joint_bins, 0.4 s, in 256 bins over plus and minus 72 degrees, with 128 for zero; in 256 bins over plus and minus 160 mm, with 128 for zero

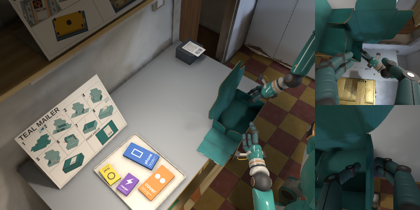R joints 130 55 -134 130 30 -41 -138, 479 -121 903, 57 21 -79, 12 -98 -18, 34, tips 0 -25 145, 12 25 146, -12 27 147. L joints 4 56 -19 142 -140 14 4, 373 102 972, 63 -77 -7, 3 -7 100, 67, tips 0 42 145, 12 -41 146, -12 -41 146. Torso joints 456. Base. Camera 249 835 2008, 40 -45 -80, -76 -65 -1

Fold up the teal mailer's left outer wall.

145 128 124 129 147 134 115 95 128 123 128 128 133 128 128 132 128 104 143 126 119 128 88 120 140 128 128 128 128 128 128 128 128 128 127 128 128 128
